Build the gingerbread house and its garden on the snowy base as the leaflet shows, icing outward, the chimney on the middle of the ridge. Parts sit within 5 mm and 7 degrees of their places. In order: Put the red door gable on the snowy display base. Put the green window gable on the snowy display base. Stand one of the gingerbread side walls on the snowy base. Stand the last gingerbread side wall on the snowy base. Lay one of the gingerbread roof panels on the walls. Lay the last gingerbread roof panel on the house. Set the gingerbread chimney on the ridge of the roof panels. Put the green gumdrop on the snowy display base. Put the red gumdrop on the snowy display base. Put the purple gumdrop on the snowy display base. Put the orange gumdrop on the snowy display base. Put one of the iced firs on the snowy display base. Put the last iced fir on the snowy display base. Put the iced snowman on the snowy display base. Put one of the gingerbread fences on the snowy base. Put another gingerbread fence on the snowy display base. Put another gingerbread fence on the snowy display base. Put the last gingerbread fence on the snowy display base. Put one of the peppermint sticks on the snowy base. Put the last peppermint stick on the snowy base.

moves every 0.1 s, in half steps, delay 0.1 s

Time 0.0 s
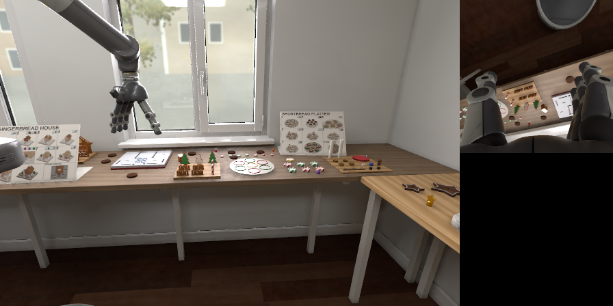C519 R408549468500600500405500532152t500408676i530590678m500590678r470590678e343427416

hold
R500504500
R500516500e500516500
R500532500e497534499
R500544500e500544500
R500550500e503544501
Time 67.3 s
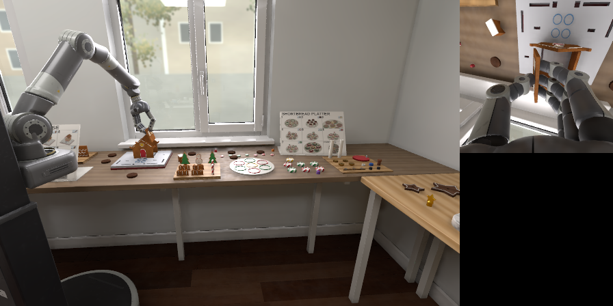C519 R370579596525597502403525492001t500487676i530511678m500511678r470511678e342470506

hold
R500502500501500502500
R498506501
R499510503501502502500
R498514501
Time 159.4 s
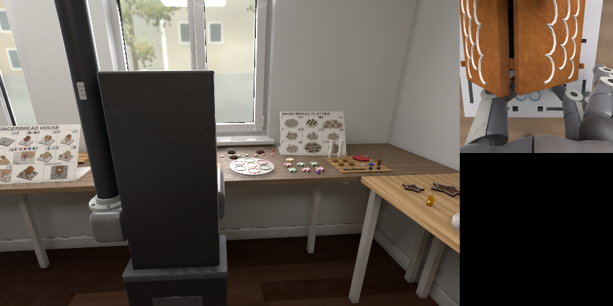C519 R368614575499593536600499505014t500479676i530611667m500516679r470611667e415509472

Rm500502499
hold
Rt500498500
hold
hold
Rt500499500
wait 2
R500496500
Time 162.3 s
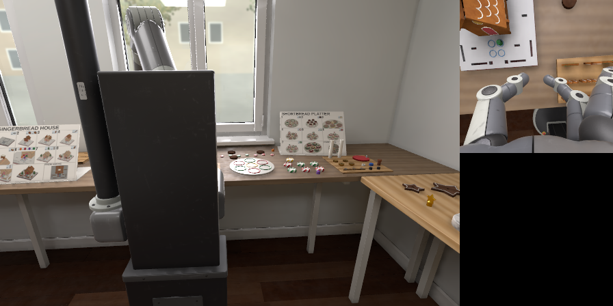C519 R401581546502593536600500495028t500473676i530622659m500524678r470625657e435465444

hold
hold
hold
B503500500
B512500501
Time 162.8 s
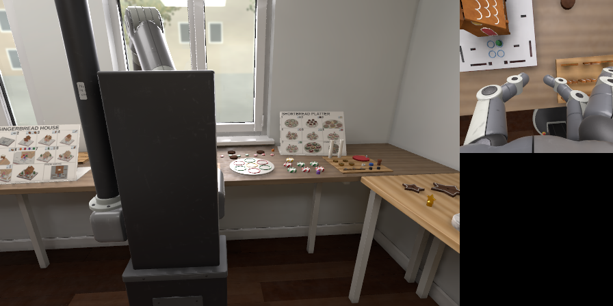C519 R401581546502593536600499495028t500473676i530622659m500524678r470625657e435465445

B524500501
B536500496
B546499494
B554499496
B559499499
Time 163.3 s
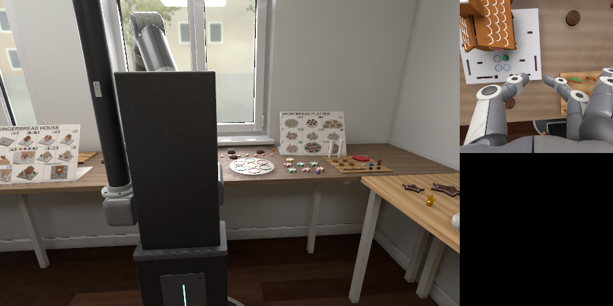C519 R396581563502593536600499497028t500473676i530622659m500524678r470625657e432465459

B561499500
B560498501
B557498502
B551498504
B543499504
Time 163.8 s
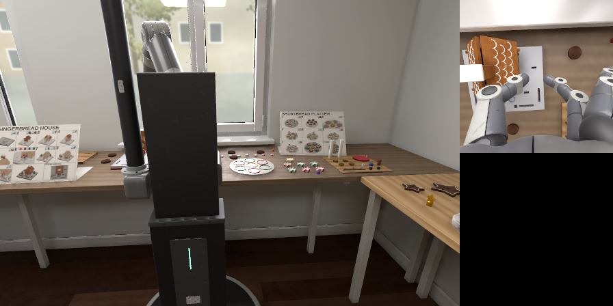C519 R391581597501593536600499498028t500473676i530622659m500524678r470625657e428465497

B532499504
B519498503
hold
hold
hold
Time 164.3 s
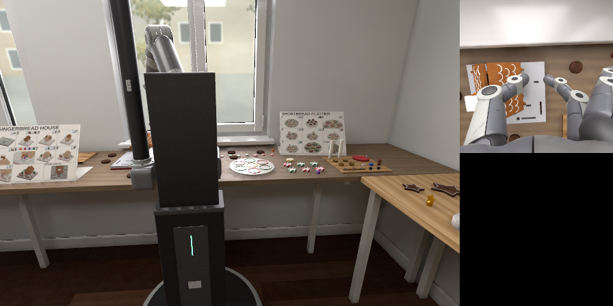C519 R389581606501593536600499499028t500473676i530622659m500524678r470625657e427465506

hold
hold
hold
hold
hold
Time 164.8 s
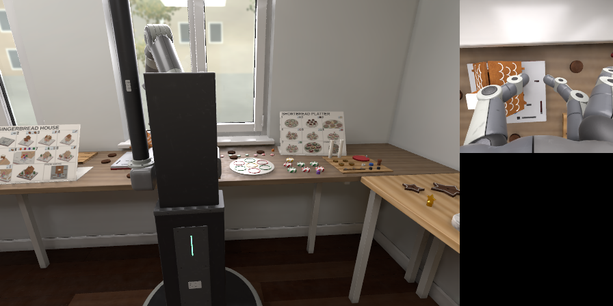C519 R389581606501593536600499499028t500473676i530622659m500524678r470625657e427465506

B500500500
R504500500498496498500
R510500503498488496500
R517502506497480494500
R527502507493472489500
R535504508492462485500
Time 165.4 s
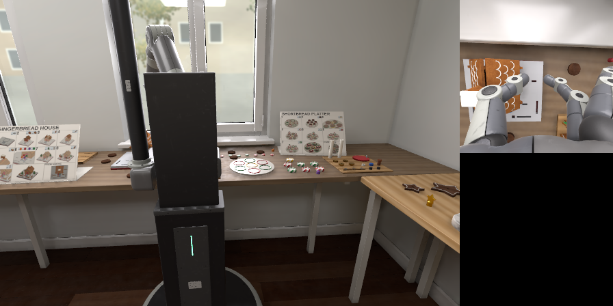C519 R392581606501594534599495511028t500473676i530622659m500524678r470625657e430465508

R541506511490454483500
R547506513488448483500
R551508514486444482500
R553508514486440484500
R555510514486440484500
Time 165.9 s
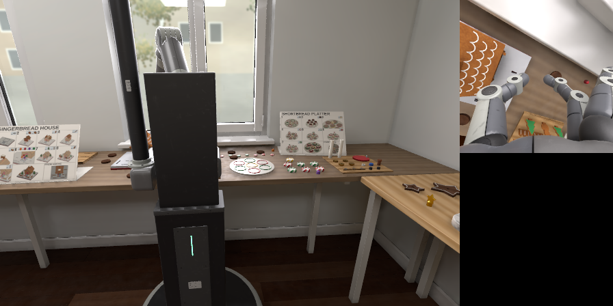C519 R403583609503597526584483552028t500473676i530622659m500524678r470625657e436466514

R559510515488440484500
R559512515485438486500
R558510517485438488500
R560512517485440490500
R562512517485438490500
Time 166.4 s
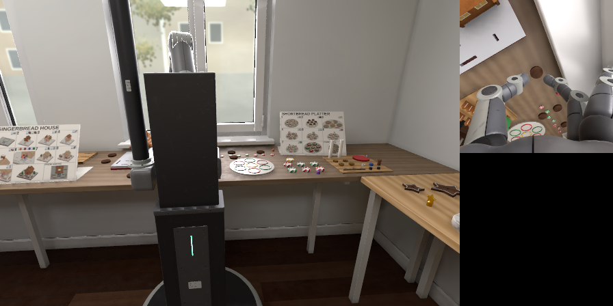C519 R420586614505599514531485594028t500473676i530622659m500524678r470625657e449471524

R563514515485438492500
R562514517485438494500
R562514517485438494500
R562514517484438496500
R561514515484438498500
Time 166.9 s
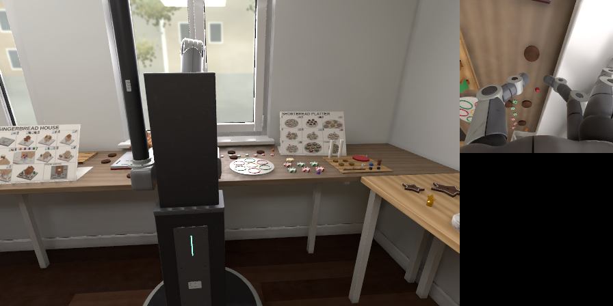C519 R436590618506600503477498597028t500473676i530622659m500524678r470625657e457476531

R561514515486438498500
R560516517486438500500
R558516517484438502500
R558518517484438502500
R555520514483438504500
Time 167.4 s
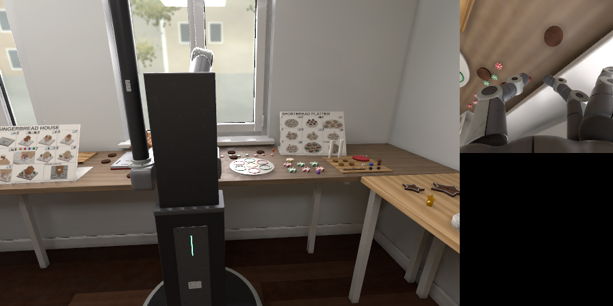C519 R455594623508599491422511561028t500473676i530622659m500524678r470625657e469488540

R551522514483438506500
R549524514483440506500
R543526513483440508500
R535526510485444508500
R531526510487448509500
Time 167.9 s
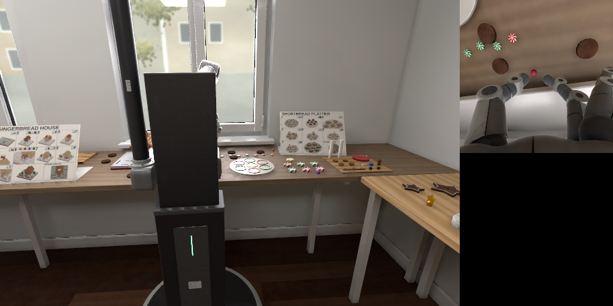C519 R467600626509598481401511510028t500473676i530622659m500524678r470625657e473499547

R523526507487452509500
R517526506489460509500
R510530503491470505500
R506534501494480503500
R504532500498490502500
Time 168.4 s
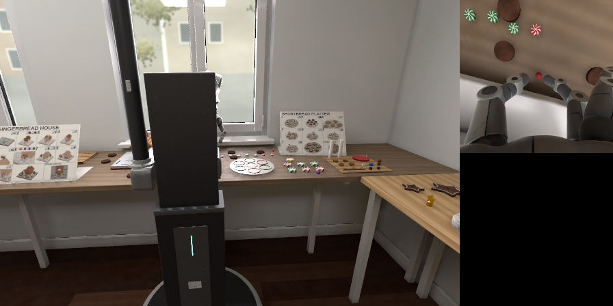C519 R473608627510596474405501468028t500473676i530622659m500524678r470625657e474511552

R504524502
R500512500500500500500
hold
hold
hold
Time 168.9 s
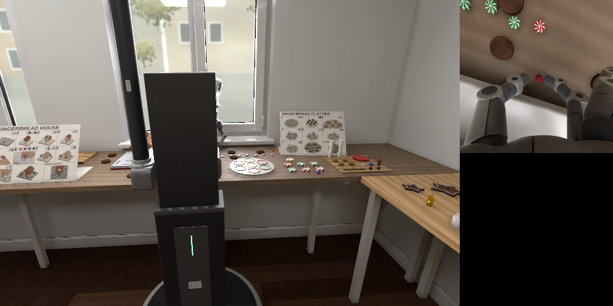C519 R474613627511596473407500464028t500473676i530622659m500524678r470625657e474515553

R496504504
R487512507
R485520506
R489526507
R493526505e503524506
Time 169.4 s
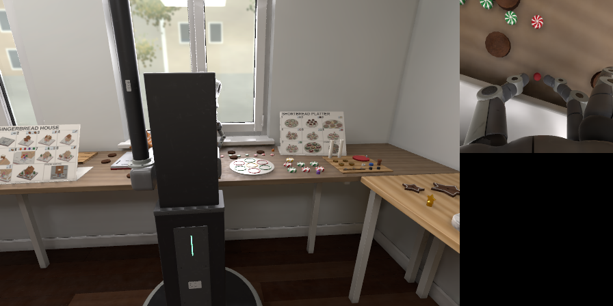C519 R471616629511596473407500464028t500473676i530622659m500524678r470625657e472519555

R498524502e506516503
R500518500
R500516500t500504500i500502498m500496500
hold
Rt500504500m500496500
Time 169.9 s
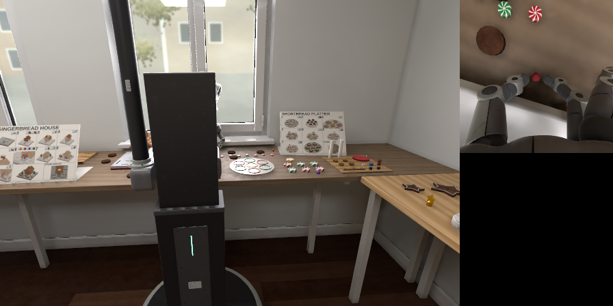C519 R471620629511596474406502465024t500475676i530622660m500523678r470625657e473520555

Rt500504500i500503497m500496500
Rt500504500m500496500
Rt500504500m500496500
Rt500505500m500495500
Rm500496500
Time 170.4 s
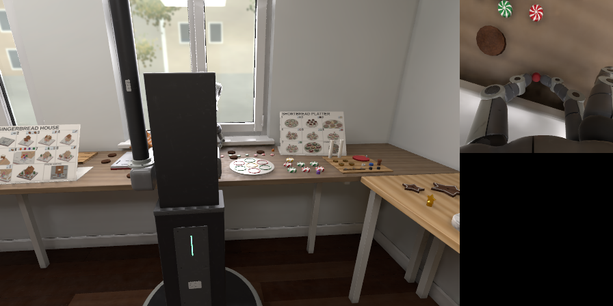C519 R471621629511596474406502465015t500479676i530621660m500517678r470625657e473520555

Rt500501500m500499500
Rt500502499i500502498m500496498r500498502
Ri500499500r500495504
Rt500504499i500498501m500495499r500495505
Ri500499501m500496499r500495504
Rr500494505
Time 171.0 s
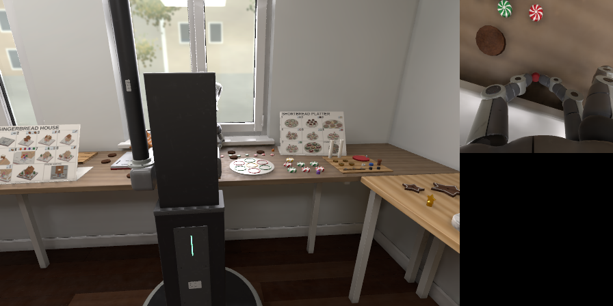C519 R471621629511596474406501465012t500480676i530615665m500515678r470620661e473520555

Ri500502498r500494504
hold
R496502500
R496496500i500497502r500497502
R496482500498496502500i500495503
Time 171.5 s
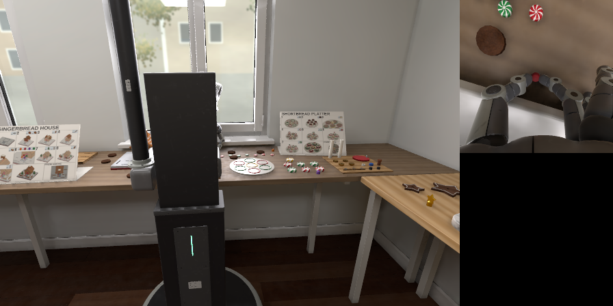C519 R471621629511596474406501465012t500480676i530616664m500515678r470613666e473520555

R494466499498492502500
R487452490500486502500
R478448483504480502500
R467444474505470505500
R456446467507462505500
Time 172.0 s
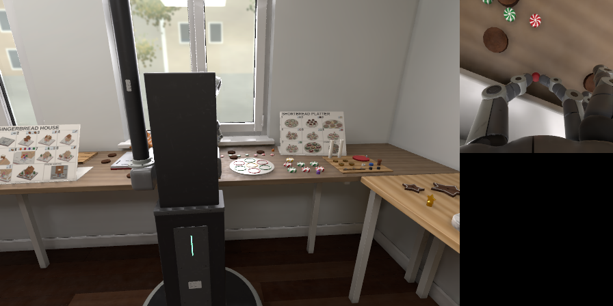C519 R468611627512596476410500456012t500480676i530611667m500515678r470610668e473511552

R440448459507456505500
R431450450508452503500
R428456445508452501500e496424449
R424460443508454501500
R422468445506456501500
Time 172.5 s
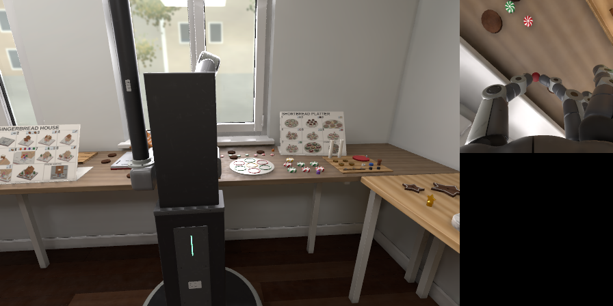C519 R449596614517598492441503419012t500480676i530611667m500515678r470610668e472483536

R418472442506456499500
R418478440506456497500
R420480440504458496500
R418486440504458496500
R416490440505458494500
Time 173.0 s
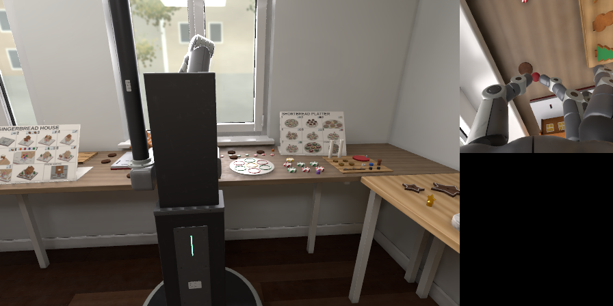C519 R429590599519598505476510403012t500480676i530611667m500515678r470610668e466473527

R416492440505458493500
R416494440503460492500
R416498442503460490500
R416502442505458489500e457496491
R414506442505458489500
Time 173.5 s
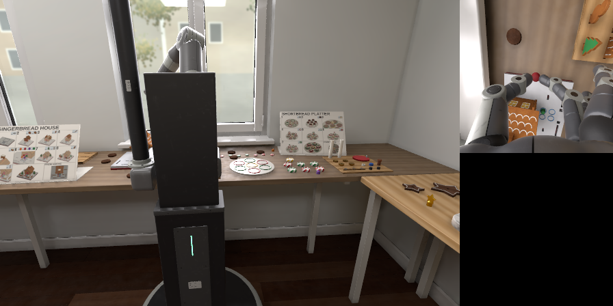C519 R403588581522595519521515403012t500480676i530611667m500515678r470610668e453467519

R416510444504458486500
R414514446504456484500
R413518448504454482500
R415522452504454480500
R416526460504454480500
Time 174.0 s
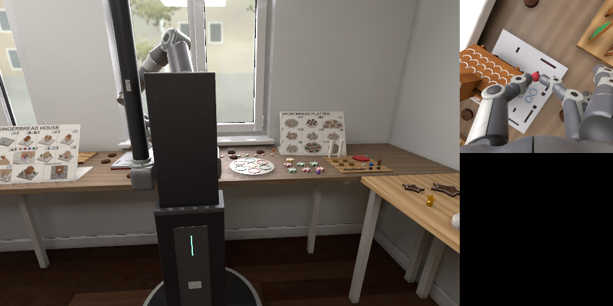C519 R382591567525591532558512420012t500480676i530611667m500515678r470610668e439469519

R425530469505456478500
R434532476505460478500
R449532490504468482500e445538506
R463534506504474486500
R477536524501484492500
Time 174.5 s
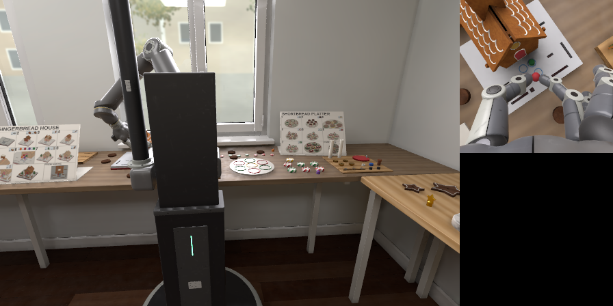C519 R361600560527584547587499451012t500480676i530611667m500515678r470610668e418481520

R486536533500492496500
R494536534
R497532528
R500522520
R501512512
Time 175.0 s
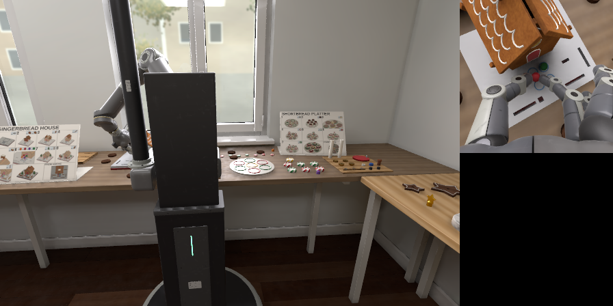C519 R358609568528583549590496456012t500480676i530611667m500515678r470610668e414487524

hold
hold
R500500498
hold
R500500500
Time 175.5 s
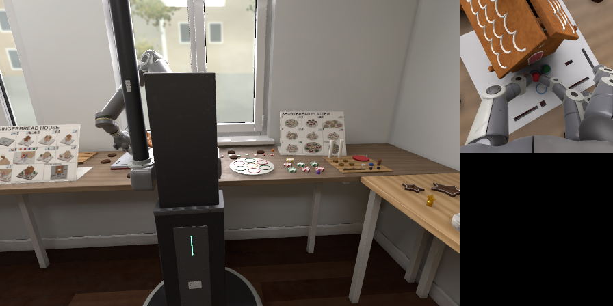C519 R358611569527583549590496456012t500480676i530611667m500515678r470610668e413489525

R500504504
R501508506
R501512506500498500500
R500514504
R500512502
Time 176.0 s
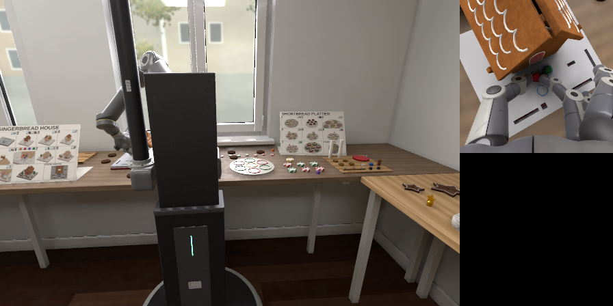C519 R358613571527583549590496457012t500480676i530611667m500515678r470610668e413490525

hold
R502502500
R500502498
hold
R498500498
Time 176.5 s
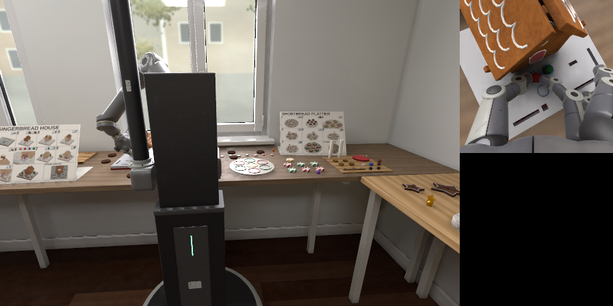C519 R358615570527583549590496457012t500480676i530611667m500515678r470610668e412491526

hold
R500502498
R500502498
hold
hold
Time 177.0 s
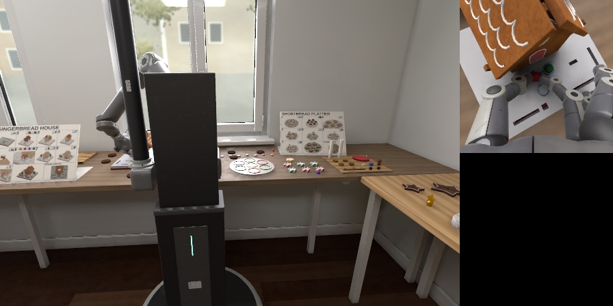C519 R358615570527583549590496457012t500481676i530611667m500515678r470610668e412491526

Rt500502499m500498499
Rt500499500m500499500
Rt500498500m500501500
Rt500497500m500503500
Rt500497500m500503500
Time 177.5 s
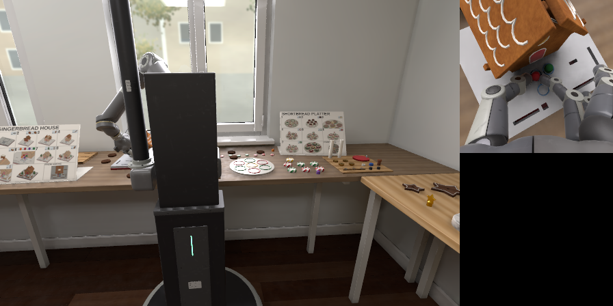C519 R358615570527583549590496457014t500479676i530611667m500516678r470610668e412491526

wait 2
Rt500498500
hold
Rt500498500
hold
Rt500500501
Rt500501500
R500498500
R500494498
R498486496t500501500i500504497m500501500r500505497
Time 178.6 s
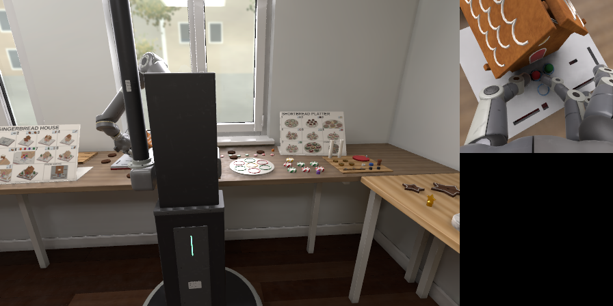C519 R358615570527583549590496457019t500476676i530611667m500519678r470610668e412491526

R497478492i500509494r500509493
R496470483i500509493r500510492
R495462471i500508494r500508493e508478487
R498458464500502502500i500505496r500506495
R505458460502506502500i500504497
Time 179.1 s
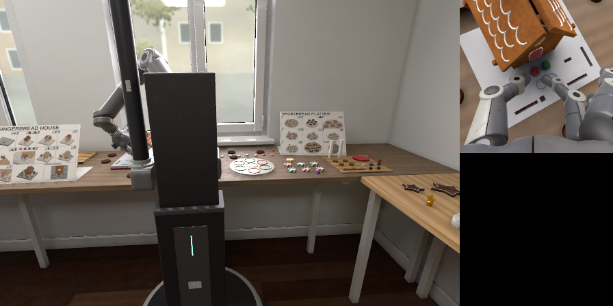C519 R357608566527583549590496457019t500477676i530621660m500520678r470621660e414486523

R512462467503512506500t500496500m500505500
R518468480505520513500r500501499
R529472495504526517500
R534474504506532519500
R537474508508536521500
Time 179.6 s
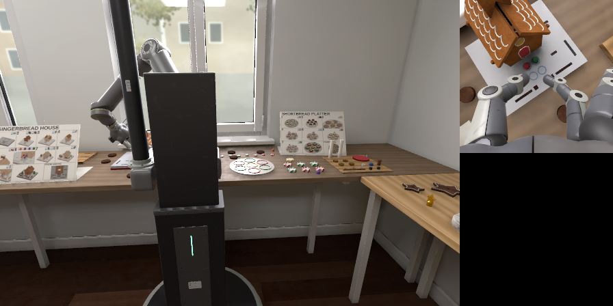C519 R362597559525584548581509442027t500474676i530625657m500524678r470624657e422476518

R539472513507540523500
R542472517507544527500e549474496
R548470522509548527500e551472494
R554470524509552529500
R553470526509554529500
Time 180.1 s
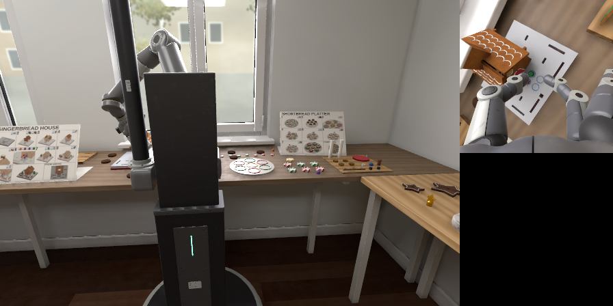C519 R373590563524586545550529418028t500473676i530625657m500525678r470624657e432469516

R557472533509556529500
R558474535508556531500
R560474535509558529500
R562476535509558529500
R562480537509558529500
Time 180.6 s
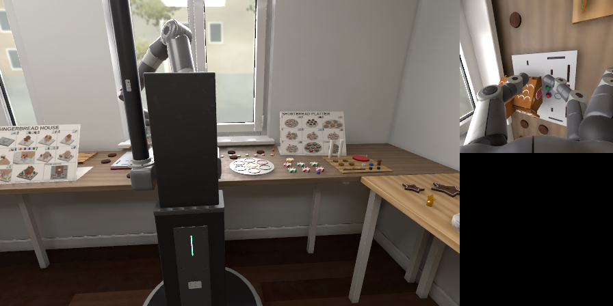C519 R389583572521589540489543410028t500473676i530625657m500525678r470624657e445462510

R566480538507558527500
R570482538507558527500
R570486538507558527500
R572486537505558525500e536492488
R576488535505560525500
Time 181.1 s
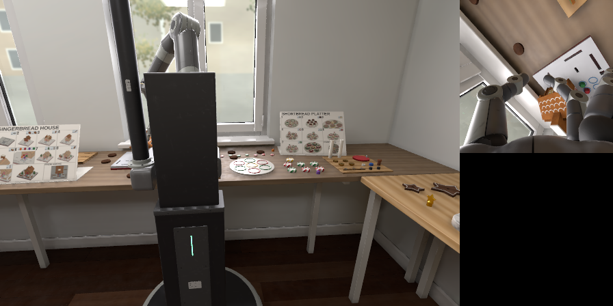C519 R409577583518592535428536441028t500473676i530625657m500525678r470624657e457457504

R579490533507560525500
R581492529505560523500
R583494528505560523500
R587494528505560523500
R590496522503562523500
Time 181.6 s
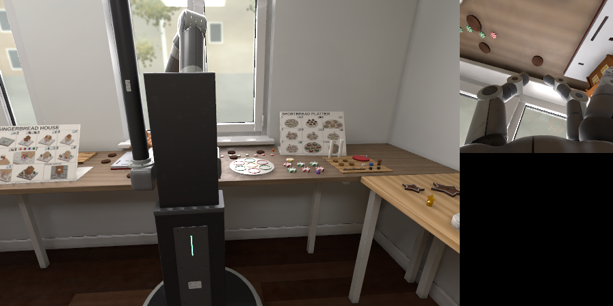C519 R432575592515594530402517495028t500473676i530625657m500525678r470624657e464455500

R592498519503562523500
R595500515504560521500
R599502511504560519500
R602502508504562519500
R604504504502562518500
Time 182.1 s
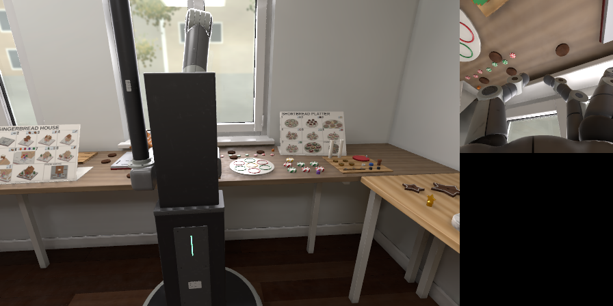C519 R458575596512596525415497553028t500473676i530625657m500525678r470624657e471455498

R605506498502560518500
R605508494502560518500e534504498
R606508490500560516500e534506498
R604508486500558514500e530506499
R603510482500556514500
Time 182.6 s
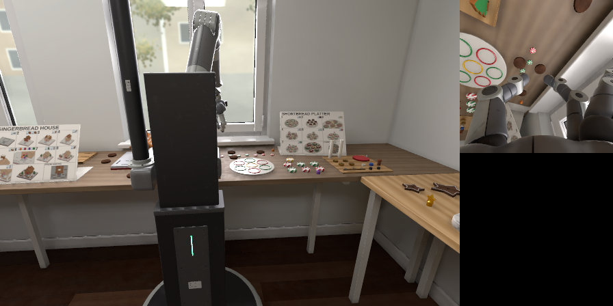C519 R488577595509598520461485591028t500473676i530625657m500525678r470624657e480456498

R603510480501554512500
R603512476499554512500
R600514473499554512500
R600514471499554510500
R600512467499554510500
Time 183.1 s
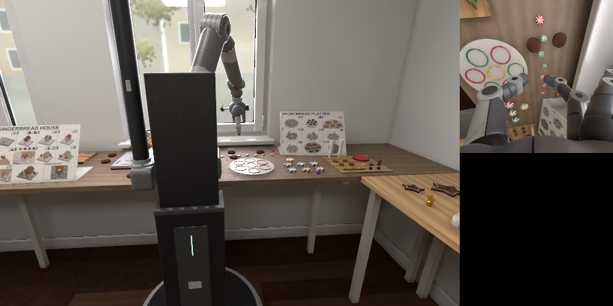C519 R516580589506599516516483597028t500473676i530625657m500525678r470624657e488459499

R599514465499552510500
R599514463499550510500
R597514461499552508500
R595516459499552508500
R594518456497552508500
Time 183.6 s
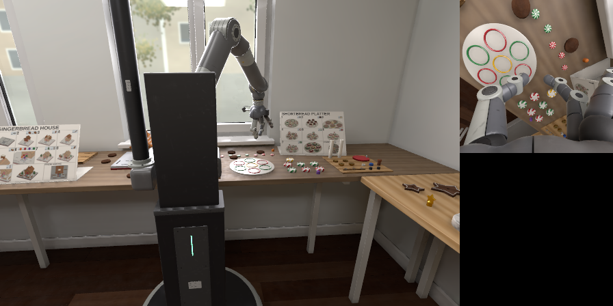C519 R544584578504599512563489577028t500473676i530625657m500525678r470624657e498463500

R596518455497552508500e542524503
R594518452497552508500e544524503
R592518450497552506500e542526505
R588520452495552506500
R588522450495554506500
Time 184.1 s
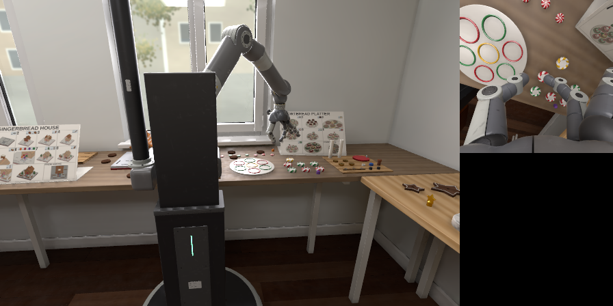C519 R570589565501600508593497536028t500473676i530625657m500525678r470624657e510470502

R589522448495556506500
R587524444496558504500
R585524443496560504500
R581526445494562503500
R575528444494562503500
